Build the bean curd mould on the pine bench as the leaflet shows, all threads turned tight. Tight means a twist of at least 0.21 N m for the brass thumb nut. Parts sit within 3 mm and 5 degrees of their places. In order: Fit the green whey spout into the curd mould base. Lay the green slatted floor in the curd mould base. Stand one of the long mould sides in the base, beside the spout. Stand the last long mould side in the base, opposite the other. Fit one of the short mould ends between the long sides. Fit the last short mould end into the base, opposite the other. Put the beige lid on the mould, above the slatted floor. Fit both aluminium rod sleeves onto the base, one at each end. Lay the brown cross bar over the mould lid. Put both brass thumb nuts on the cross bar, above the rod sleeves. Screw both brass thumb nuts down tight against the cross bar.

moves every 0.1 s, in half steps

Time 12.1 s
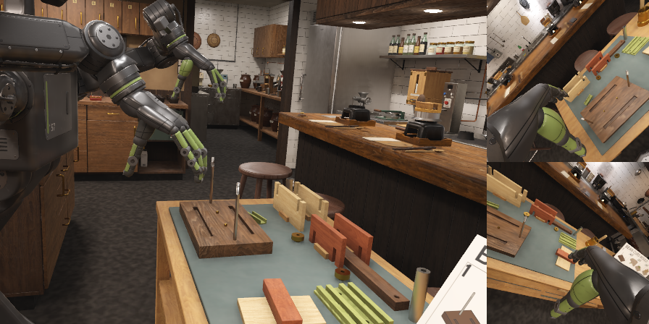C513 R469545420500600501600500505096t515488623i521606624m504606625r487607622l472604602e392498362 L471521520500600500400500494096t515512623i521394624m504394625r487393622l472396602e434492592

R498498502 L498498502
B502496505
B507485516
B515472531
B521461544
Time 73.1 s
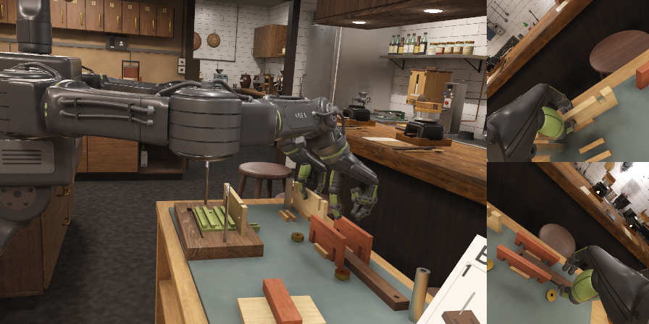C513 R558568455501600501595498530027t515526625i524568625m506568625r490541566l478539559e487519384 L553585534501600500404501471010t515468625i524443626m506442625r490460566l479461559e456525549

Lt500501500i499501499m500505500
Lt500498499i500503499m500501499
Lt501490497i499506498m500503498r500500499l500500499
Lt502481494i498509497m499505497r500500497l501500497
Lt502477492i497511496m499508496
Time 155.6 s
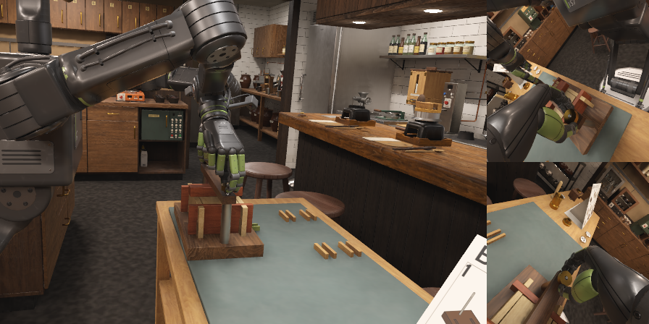C513 R495561466501600500543500410024t515526624i524566625m507567626r490543556l478542551e485486419 L479561527501600500519500598024t515473624i524435625m506434625r490457556l478458551e423512587

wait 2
R496498501
hold
R496498501502502500500t501508498i499495499m499495498 L496500501502502502500t501492499i499506499m500504499
R495498503502506502500t500501500i500499500m500499500e497496506 L496500501502506502500t500499500i500501500m500501500
R493500503502492502500t500498500i500502500m500502500e491482505 L496500501502492500500t500502500i500498500m500498500
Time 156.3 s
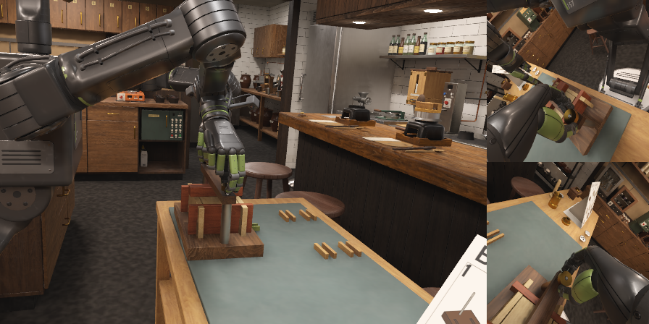C513 R495562466501600501541500409026t515525624i524566626m507567626r490543556l478542551e485485419 L480561527500600500521500598026t515474624i524434626m506433625r490457556l478458551e424512587

R493500503502456502500t500496500i500504500m500504500 L496500501502458500500t500504500i500496500m500496500
R494498501502426502500t500496500e491480468 L496500501502428500500
R496498499500414500500t500498500e495492451 L496498499500414500500t500502500
R498498498500414498500 L499496496500412500500m500499500
R500498498500418500500i500500499 L501498496500416500500e458470512
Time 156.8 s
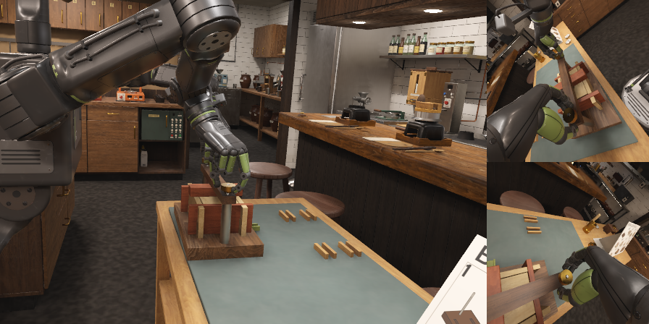C513 R494562466500600501590500456034t515522624i524571626m507571626r490543556l478542551e483482410 L479562527500600501454499589033t515477624i524430626m507428625r490457556l478458551e411510593

R500498498500422500500m501500499 L501498496500420500500
R498498498502424500500 L498498498500424500500m500501500e478464501
R498498498502426500500 L496498497500426500500i500499500r500500501
R499498496502426498500 L499496496500426500500i500498500r500502503l500501501e505486495
R499498496500424498500i500501500m499501500r500499502l500499501 L501496496500422500500
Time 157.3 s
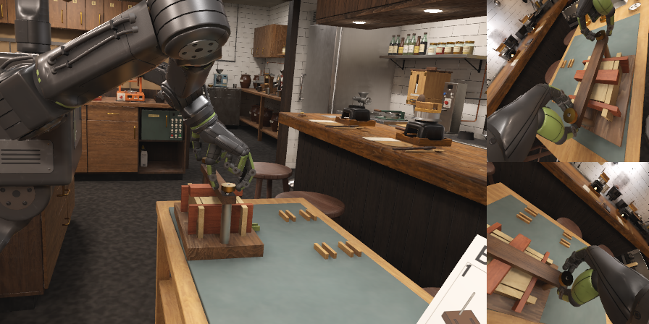C513 R495561466500600501597499525034t515522624i524570625m508571625r490543556l478542551e480486389 L479561527500600500408500539034t515477624i524428626m506429625r490459557l478459551e406502593

R500498498500420500500 L500498498500418500500m500499500r500502503l501502503
R500498498500418500500r500498506l501498505e473526425 L500498498502416500500r500502503l501501505
R501500496500420500500r500500504l500499504 L500498498502418500500t500501500r500500506l500501504
R498498498500424500500r500499503l500499503 L500496498500422498500r500499504l500500502
R498498500502428500500r500500502l500500502 L500498498500426498500r500499503l500500502
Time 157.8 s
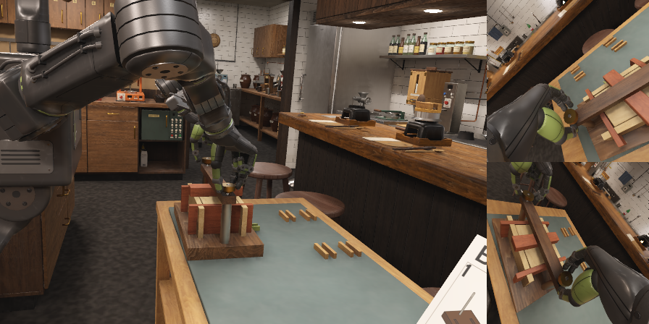C513 R495561466500600500556500583035t515522624i524571625m507572625r490541561l478540555e474492372 L480561527501600500406501466035t514478624i524428626m507428625r490460564l478461556e419498587

R500498500502430498500r500500503 L500500500500430500500r500500502
R500498500500430498500l501500502e507548483 L500498500500430500500r500500502e560482450
R500498500500426498500r500500502e518572490 L500498500500428500500l500500502
R498500498500424500500r500500502l500500502e524582502 L498498500500424500500
R498498498500420500500l500500502e530574519 L498498500500420502500e549482441
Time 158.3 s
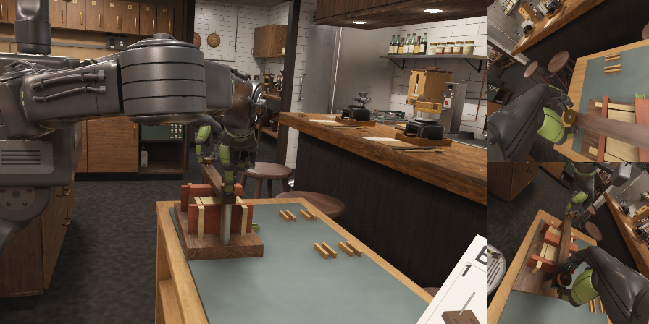C513 R496561466501600501493499600035t515522624i524571625m507572625r490541565l478540558e477506369 L480561527501600500448500415035t514478624i524428626m507428625r490460566l478461559e434494574

R498498500500414500500r500499501 L498498500500416502500l501500501e543462432
R498498502500412498500r500499501 L498498502502414500500e533454430
R497498504500412498500 L498498502502416500500e524456433
R495498503500432500500 L498498502500434498500e517472452
R495498503500466500500 L498496502500466498500
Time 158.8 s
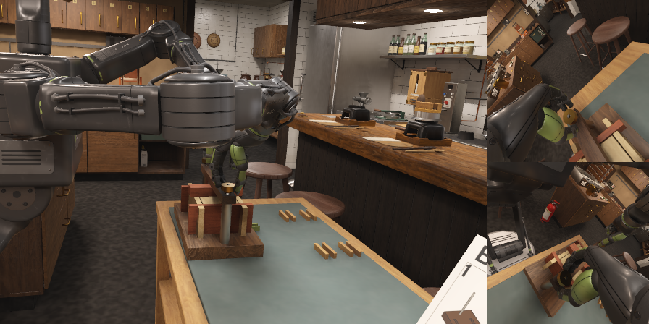C513 R496561466500600501430499572035t515522624i524571625m507572625r490540566l478540559e485514381 L480561527501600501514501401035t514478624i524428626m507428625r490460566l479461559e442484557

R498498502500490498500
hold
hold
hold
hold
Rt500504500i500497500m500495500 Lt501496500i499507499m500505500
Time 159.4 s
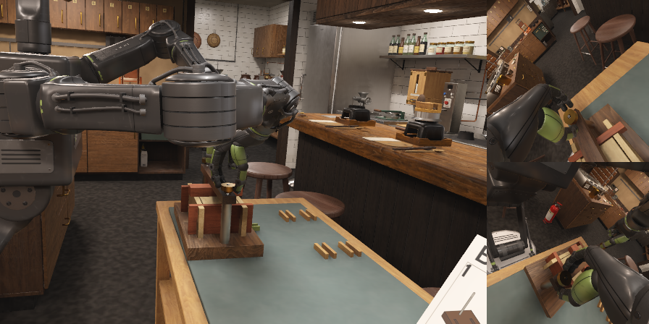C513 R496561466501600501429500571035t515522624i524571625m507572625r490540566l478540559e485514382 L480561527501600501515501401035t514478624i524428626m507428625r490460566l479461559e443484557

hold
Rt500504500i500497501m500495500 Lm500505500
Rt500504500i500497500m500495500 Lt500500501i500502500m500505500
Rt500499500i500496500m500495500 Lt500497499m500502499
Rt500499500i499500500m500499500 Lt501490498i500504499m500504498r500500498l500500498
Rt500506499i499498500m500498499r500500499 Lt501484496i499507498m499506497r500500497
Rt501513497i499495499m499496498r500500497l501500498 Ll501500497
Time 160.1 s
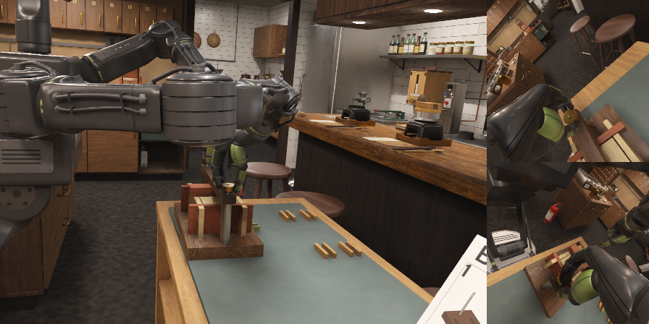C513 R496561466501600501429500571027t515525624i524568625m507566626r490540566l478540559e485514382 L480561527501600501515501401025t515474624i524434625m506433625r490460564l479461558e443484557

Rt501516496i499492498m499493497 Lt501485496i499507498m499508497r500500497
Rr500500497l501500497 Li499508498r500500497l501499498
R496498499500514500500i499491498m500492497r500500497 L496498499498514500500l500500498
R496496499498546500500r500500497l500500498 L496498499498546502500r500500497l500500498
R494496497498574502500t502514497r500500497l500500498 L494498499498572502500
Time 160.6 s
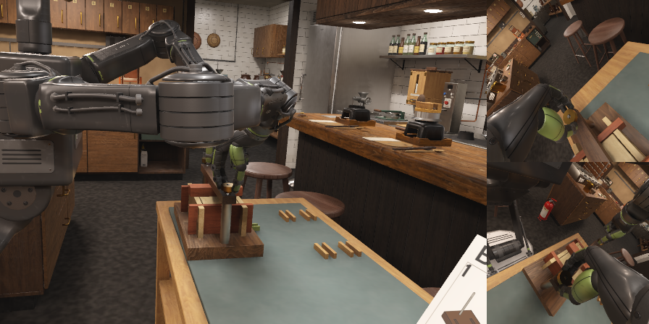C513 R496561466501600501441500580024t514527624i524567625m506565625r490540561l479540556e484513378 L480561527500600500500500400024t516473624i524435625m506434625r490460560l479460555e441484559

R494496497500584500500r500500497l500500498 L494498499500584500500t499486496r500499497l500499498e466490537
R496496497500586500500 L494498499500586500500
R494496499500582500500r500501497l500501498e471464465 L494498499500582500500
R494498499500580500500 L496498499500580500500r499499498l500499498
R494498499500578500500 L494498499500576500500e449510555
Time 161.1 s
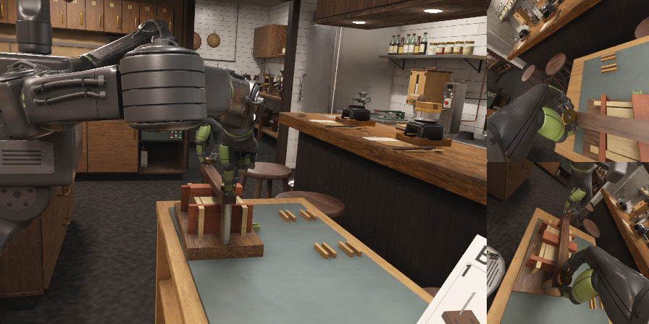C513 R496561465500600501512499599024t513527624i524567625m506566625r490541557l479541553e476507367 L480561526500600501431500427024t517473624i524434625m505433625r490459557l479459552e431483571

R494498499500576500500t504514496r499501499l500501498 L494498501498574500500
R494498499500576500500e505496509 L494500501498576500500t497487497m501508498r500498499e439520558
R494498499500580500500 L494500501500582500500
R494498501500586500500m500491497r500502499 L494498501500586500500
R494496501500584500500 L496500501498582500500e439530543
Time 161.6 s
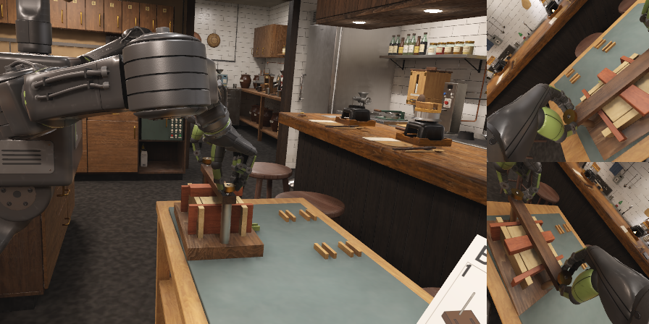C513 R495561465500600502575499566024t514528624i524567626m506566625r490542556l478542551e478504371 L480561526500600501400500492024t514473624i524434625m506433626r490457556l478459551e415489585

R494496501498580500500 L495500503498578502500
R494498501498576500500 L495500503500576502500
R496498501498574500500e533478580 L496500501498572500500t501486496
R496498501498570500500 L498498502498568500500e491542519
R494498501498570500500 L498498502498570500500e503568521
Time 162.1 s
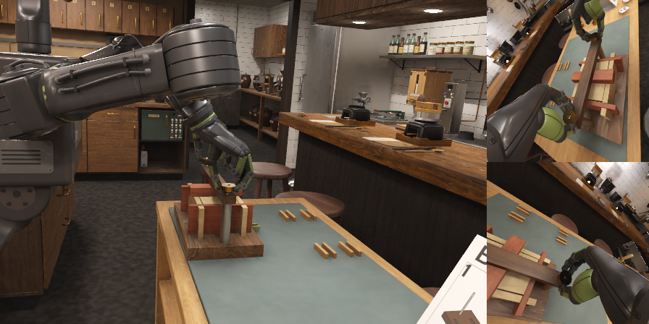C513 R495561465500600502600500503024t514528624i524567626m506566625r490543556l478542551e486499389 L479561526500600502418499557024t514473624i524435625m507433625r490457556l478459551e407496591

R496498501498574502500e519486580 L498500502498574500500e514582516
R496498501498578502500i498490497e506462584 L498500502500578500500e527570506
R496498501498582502500e493440588 L498498502500584500500
R496496501498586502500e485438585 L498498502500588500500
R496496501500588500500e482448578 L498498502500588500500
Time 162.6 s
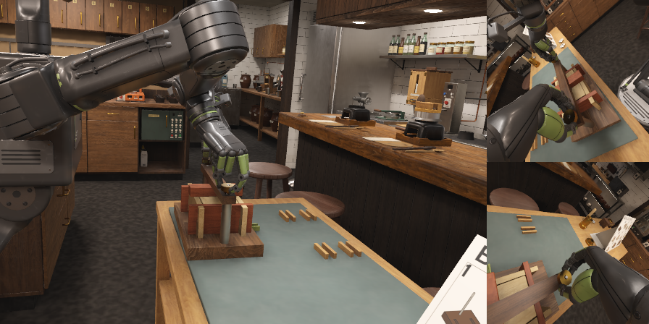C513 R495562466500600502576501436024t515527624i524567625m506566625r490543556l478542551e486488410 L479561527500600501477499597024t515473624i524435625m507433625r490457556l478459551e415510592

R496496501500584500500e480460568 L498498500500584498500
R496496501500558500500e485474546 L498498500500558498500
R496496501500526502500 L498498500500524500500
hold
L498498498500500500500
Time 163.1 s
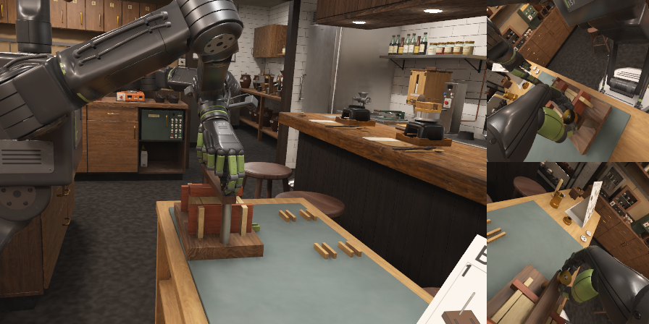C513 R495562466501600502543501410024t515527624i524567625m506566625r490543556l478542551e483482419 L479562527500600501519499598024t515474624i524435625m507433625r490457556l478459551e423512587

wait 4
L498498498
hold
hold
R496496501500504500500t501509498i499494498m500495498 L498498498500504500500t500490498i499505499m500505498
R496496501500502500500t500502500i500498500m500499500 L498498498500502500500t500498500i500501500m500501500
R496496501500472500500t500498500i500501500m500501500 L498498498502472500500t500501500i500498500m500498500
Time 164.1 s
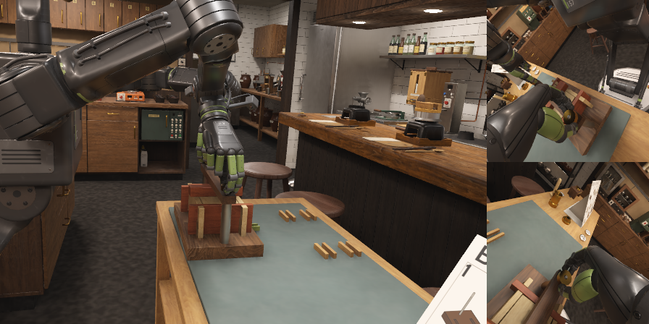C513 R495562466501600502541501409025t515527624i524568625m506566625r490543556l478542551e483483419 L479561527500600500520500598025t515475624i524435625m507434625r490457556l478459551e423512587

R496496499500438500500t500496500i500503500m500503500 L498498498502438498500t500503500i500496500m500496500
R496496499500418500500t500496500i500504500m500504500 L496498497500418498500t500504500i500496500m500496500
R498498500500410500500e492490446 L496498497500412500500t500503500i500497500m500497500e442482524
R500498498500412500500 L498498498500414500500t500501500i500497500m500498500r500502504l500500502
R499498496500416500500 L501496496500416500500r500501503l500501503e462462509
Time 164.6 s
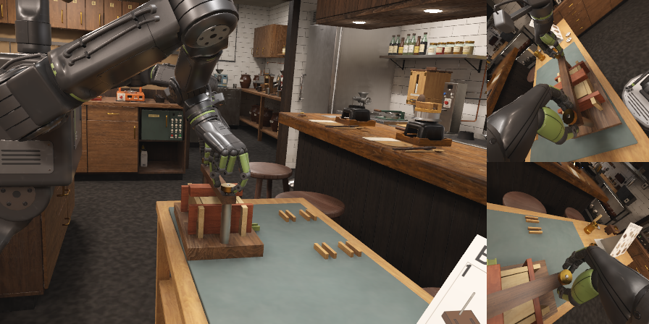C513 R494561466500600501591501458034t515523624i524572626m506571626r490543556l478542551e482481407 L479562527500600502452498588034t515478624i524430625m507429626r490457556l478459551e410509593

R499498496500422498500m500500499 L501496496500420500500r500502507l501502506
R499498496502424498500 L499498496500422500500r500500504
R500498498502424500500e484518417 L498500498500424500500r500500504l500500503
R500498498500422500500 L498498498500420500500r500500502l500500502e517496492
R498498498500418500500r500499501l500499501 L498498498500416500500r500500502l500500502
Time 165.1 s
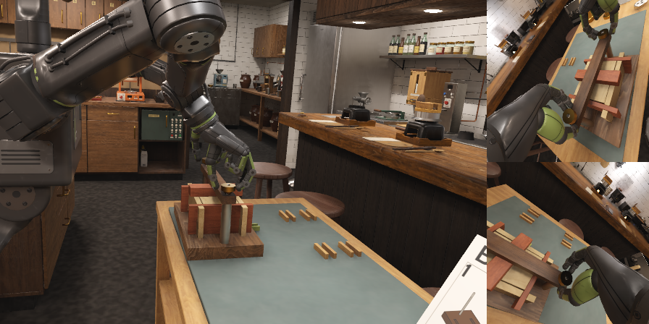C513 R495561466500600501596500529034t515522624i524572626m506571625r490543556l478542551e478484386 L479562526499600501406499534035t515478624i524429625m507428625r490458563l478460557e408502593

R498498498500416500500r500499502e475530422 L500498498500414498500
R500498498500420498500i499500500r500498506l501498505e474514442 L502496498500418498500r500501501
R500498498502424498500 L502496498500424500500r500501501
R498498498502428500500t500499500e484508471 L500498500500428500500
R498498500500434500500r500500502l500500502e497524479 L498498500502432500500r500501501
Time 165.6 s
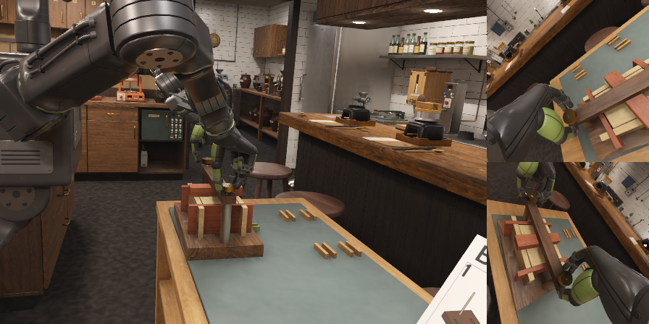C513 R495561465500600501552499585034t515522624i523572626m506571625r490541562l479539556e472489371 L479561526500600500407500462035t515478624i524429625m507428626r490459565l478460559e422498585

R500498502500436498500r500500502l500500502e509554477 L498498500502436500500
R500500500500432498500r500500502e519578483 L500498500500434500500
R500498498500426498500r500500502l500500502e525586496 L500498498500428500500
R498498498500422500500r500500502e528574512 L498500498500424500500e549480445
R498500500500416500500l501500502 L498500500500418500500e541454431
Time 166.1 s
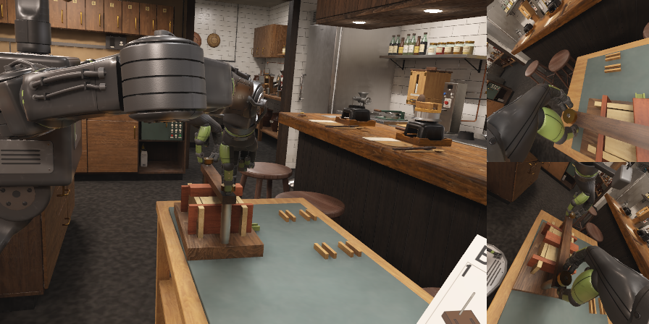C513 R496561465500600501491499600035t515522624i523572626m506571625r490541564l478539558e477507369 L480561526500600500449500414035t515478624i524429625m507428626r490460566l478460559e437494571

R496498501500412498500 L498498502500412500500l500501501e533446426
R495498503500412498500r500499501 L497496504500412500500e526454431
R497498504500420500500 L497496504500422500500e520470446
R497498504500450500500 L498498502500452500500
hold
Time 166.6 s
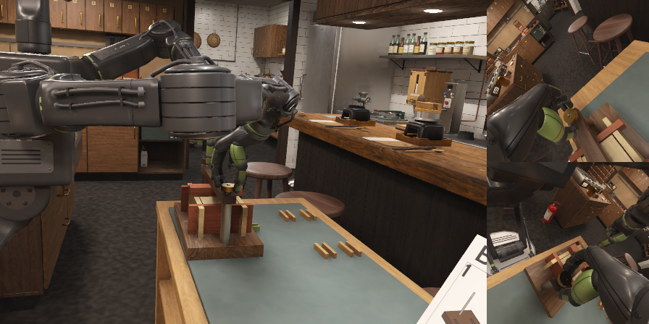C513 R496561466500600501430499571035t515522624i523572626m506571625r490540566l479539560e485511382 L480561526500600500515500401035t515478624i524429625m507428626r490460566l478461560e443484557

hold
hold
hold
hold
L499498504
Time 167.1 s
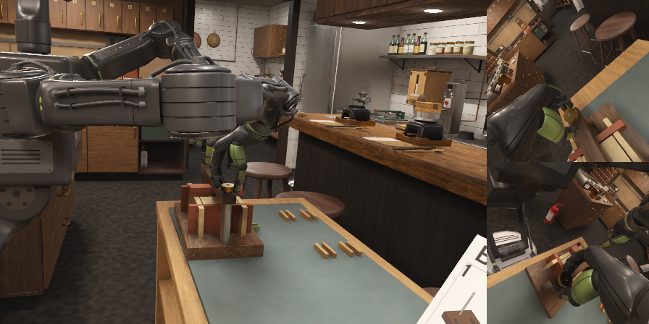C513 R495561466501600501429500571035t515522624i523572626m506571625r490540566l479539560e485511382 L480561526500600500516500401035t515478624i524429625m507428626r490460566l478461560e443484557

hold
hold
hold
Rt500505500i500494499m500496500 Lt500495500i500505500m500506500
R498498500
Ri500494500m500496500 Lt500495500i500505500m500506500
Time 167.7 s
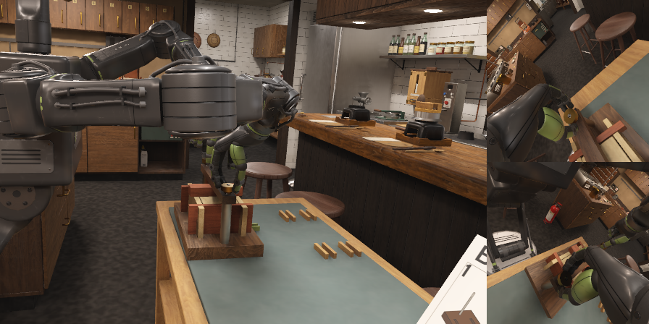C513 R495561466501600501429500571029t515524624i523568625m506569625r490540566l479539560e485511382 L480561526500600500516500401028t515475624i524432625m507432626r490460566l478461560e443484557

Rt500499500i500496500m500496500 Lt500496500i499500500m500501500
Ri500501500m500496500 Lt500496499i499502500m500503499
Rt500506498i500498499m500499499 L498500500t501490498i499505499m499506498r500499498l501499498
Rt501513497i499495498m500496498r500500497l500500498 Lt501485496i499508498m499509497r500500497l501499497
Rt501515497i499494499m500495498l500500497 Lt501485496i499508498r500500497
R498498500500506500500t501513497i499494499m500494498r500500497 L498498502500504500500t501484496i499509498m500509497r500500497l501500497
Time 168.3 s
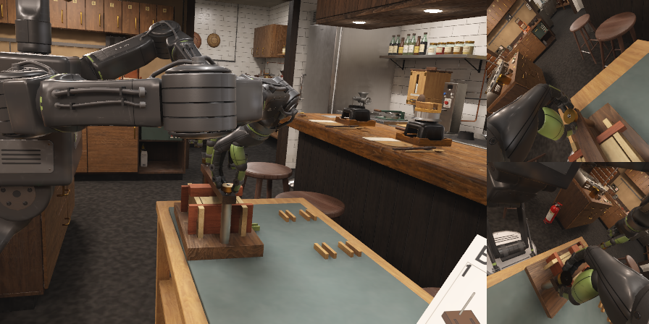C513 R495561466501600501430500571025t515526624i523567625m506567625r490540563l479539557e485511382 L480561526500600500515500401024t515473624i524433625m506433626r490460563l479460557e443484557

R498496502500532500500r500500497l501500497 L496498501502532498500r500500497
R500496502500562498500i499493498r500500497 L495496503502564498500r500500497l500500498e477484521
R500496502502582498500t501513497r500500497l501501498 L495496503500582498500r500500497l500500498
R498498502502588498500i499492498m499493498r500500497l500500498 L496498501500586498500
R498498502500584500500t501514497l500500498e469468463 L498498502500582500500r500499497l500499498
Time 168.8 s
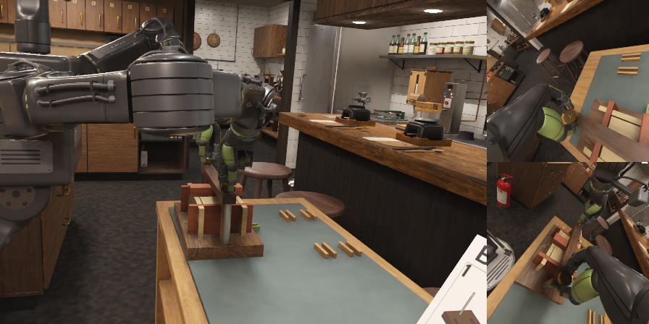C513 R495561466501600501485499599025t515527624i523567625m506567625r490540559l479540554e479509371 L480561526501600501454501411024t516473625i524434626m506434626r490460559l479460554e436482564

R498496502500578500500r500501497l500500498 L498498502500578500500e452500550
R498496502500574500500l500501498 L498498502500574500500
R498498502502572500500 L498498502500572500500r499499499l500499498
R498498502500572500500 L496498501498572500500e441518558
R498498500500576500500i499493498r499501499l500501499e510492518 L496498501498574500500
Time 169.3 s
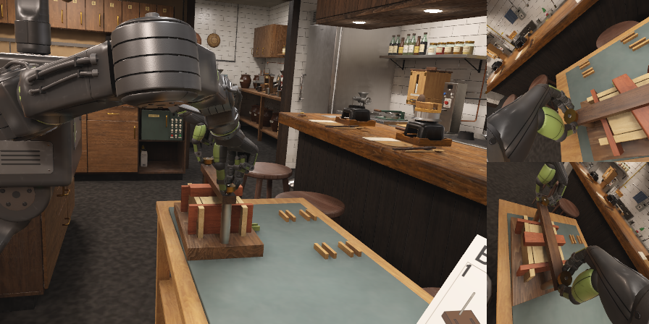C513 R495561466501600501549499587025t515526624i524566625m506567625r490541557l479541552e475501368 L480561527501600500408501461024t516473625i524434626m506434626r490459557l478459551e423484578

R498498500500582500500 L496498501500578500500t499484495r500499499
R498496500500584500500 L496498501500580500500
R498496502500580500500t502514496r500502499 L496498501500578500500
R498498502500576500500 L496498501498576500500e456518526
R498498500500574500500 L496498501498574502500
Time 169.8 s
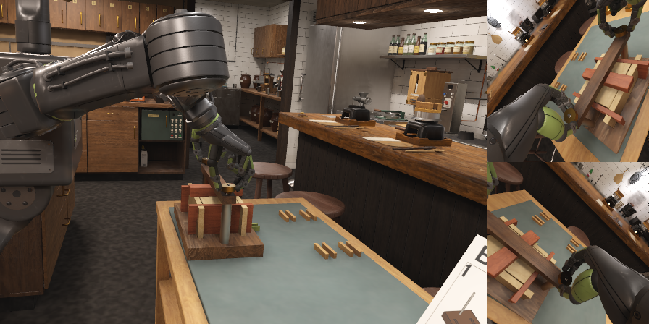C513 R495561466501600501595499532025t515527624i524566625m506567625r490543556l478541551e481498380 L479561527500600500405500531024t516472624i524433626m506433626r490458556l478459551e408491589

R498498500500572500500e523476574 L498498502498570500500e482524515
R498498500500568500500 L498498500498568500500e495552519
R498498500500570500500 L498498500500568500500e507570519
R498498500500574502500 L498498502500574502500e520578513
R496498499500578502500e511490576 L496498501500580502500
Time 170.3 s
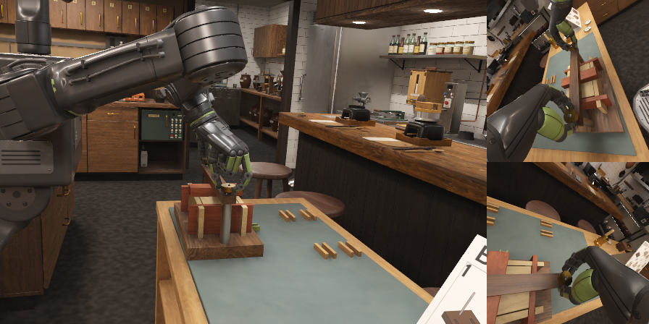C513 R495561466500600501594500467025t515527624i524567625m506567625r490543556l478541551e487494399 L479562527500600500444500583024t515472624i524433626m506433626r490458556l478459551e407504593

R496498499500582500500e500468581 L496498501500584502500t499486496r500499499e542546488
R496498499498588500500e486448581 L496498499500588500500
R496496501500586500500e479448574 L496498499498586502500
R496496501500580500500e483468558 L496496499500582502500
R496496501500550500500 L496496499500552502500
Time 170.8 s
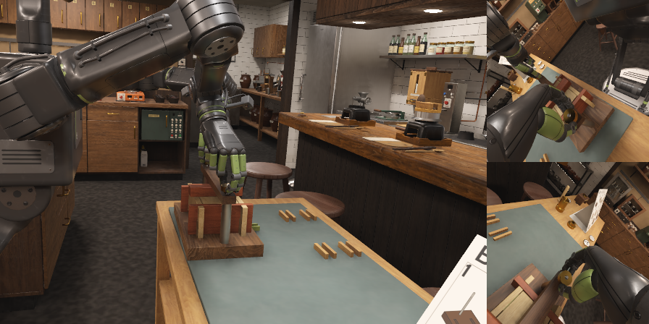C513 R495562466501600500546500411025t515527624i524567625m506568625r490543556l478541551e484483419 L479562527500600500515500599024t514472624i524433626m506433626r490457556l478459551e421512589

L496496499500522502500
R496496499502502500500
hold
Rt501510497i499493498m500494497 Lt500489497i499507498m500508497
R496498501500502500500t500504499i500497499m500497499e497496504 L496498499502502500500t500496499i500503499m500503499
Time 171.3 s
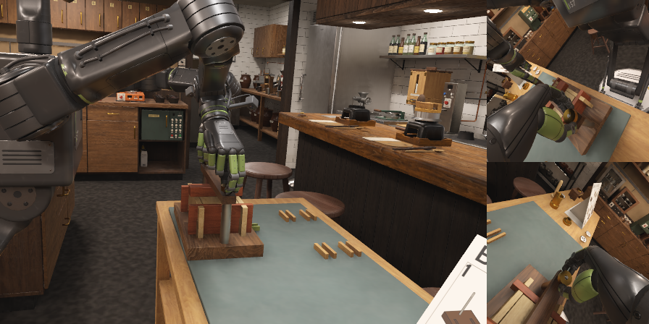C513 R495562466501600501542500409025t515527624i524567625m506567625r490543556l478541551e484483420 L479562527499600500520501598024t514472624i524434626m506433626r490457556l478459551e423513587

Rt500499500i500501500m500501500e493486509 Lt500501500i500499500m500499500
R496496501502476500500t500497500i500503500m500503500e488476498 L496496499500476500500t500503500i500497500m500497500
R496496499502440502500t500496500i500503500m500503500 L496498499500442500500t501504500i500495500m500495500
R496498497500418500500t500497500 L496498499500418500500t501505500i499494500r500501502l501502502
R498498498500412500500m500501500 L498498498500412500500t501503500i499496500m500497499r500502506l500502505e440480525
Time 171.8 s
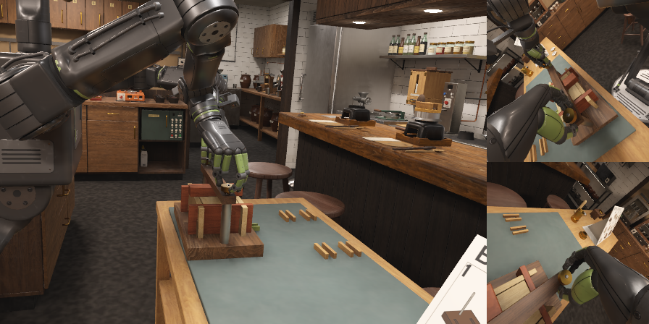C513 R494562466500600500577500436033t515523624i524571625m506572625r490543556l478541551e482479416 L479562528499600500476500597035t514478624i524428626m506427626r490458557l479460552e415512591

R500498498502414500500 L501498496500416500500i500499500m500500499r500501504
R501498496502418500500 L501496496500418500500m500501499r500501506e460464508
R499500496500422498500 L499498496500422500500i500501500r500501505l501500502
R499498496500426498500r500499501l500500501 L499496496500424500500m500501500r500501505
R498498498502428500500t500499500r500498504l500499503 L498498498500426500500r500500502l501500502
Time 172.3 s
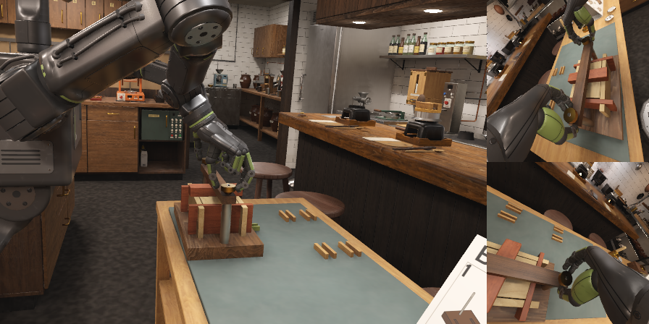C513 R495561466501600501600499504033t515523624i524571625m506572625r490542556l478541551e480481397 L479561527500600500418500557036t515478624i524428626m506428625r490460565l479461557e405503594

R500498498502426500500r500497505 L499498496502426500500r500500501l500500502e513490494
R500498498500422500500r500499506l501498506 L501498496502422500500
R499498496500422498500l500500503e475524423 L500498498500418498500l500500502
R499498496500424498500r500500502l500500503 L500498498500420498500
R498498498500424500500r500500502l500500502 L500496498500424500500
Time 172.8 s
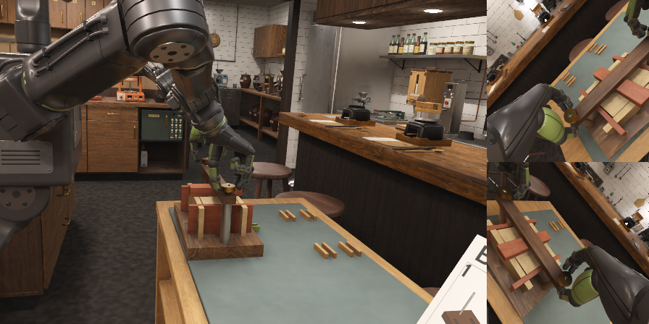C513 R495561466501600501573499568034t515522624i524571625m506572625r490541563l478540557e475487377 L479561527501600500401501489035t515478624i524428626m506428625r490460566l479461559e413500590

R498498498500426500500r500500502 L500498498500426500500
R500498500500430500500r500500502 L500498500500430500500
R500498500502434498500r500500502l501500501e503538478 L500498500500434500500e557480454
R500498500502434498500e513564482 L500498500500434500500
R498500498500432500500e520582487 L498498500502432500500
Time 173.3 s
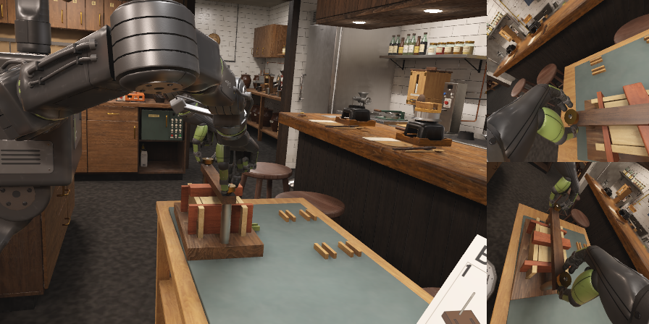C513 R496561466501600501519498598034t515522624i524571625m506572625r490540566l479540559e474497369 L480561527501600500427501432035t515478624i524428626m506428625r490460566l479461559e429495579

R498500498500428500500e526586502 L498498498500428500500
R498498500500420498500 L498498500500422500500e549484445
R498498500500414498500 L498500502500416500500e541458431
R498498502500412498500 L498498502502414500500e534448424
R497498504500414500500 L498496502500416500500e524456433
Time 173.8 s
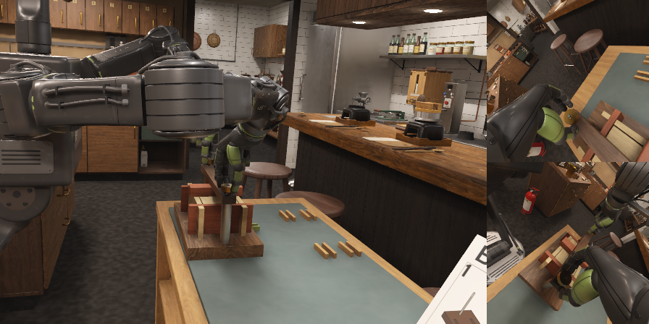C513 R496561466501600502447499585034t515522624i524571625m506572625r490540566l479540559e482510375 L480561527501600501493501400035t515478624i524428626m506428625r490460566l479461560e441487563

R497496504500432500500 L498496502500434500500
R497498504500464498500 L498498502500466500500
L496500501500490500500
hold
R496496499
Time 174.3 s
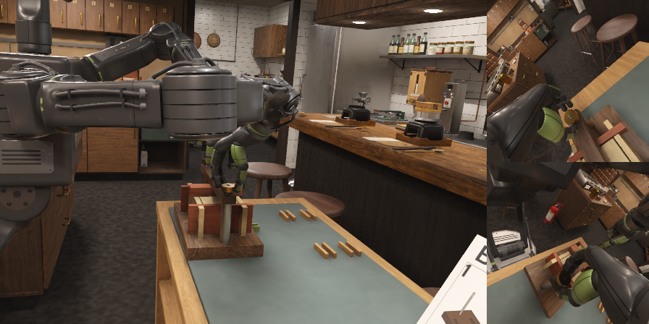C513 R496561466501600502429500570034t515522624i524571625m506572625r490540566l479540559e485512382 L480561527501600501516501401035t515478624i524428626m506428625r490460566l479461560e443485557

hold
Rt500504500i500496500m501495500 Lt500496500i500506500m500504500
Lm500505500
Ri500495500m500495500 Lt500496500i500506499
Rt500503500i500495500m500495500 Lt500501500i500506499m500505500
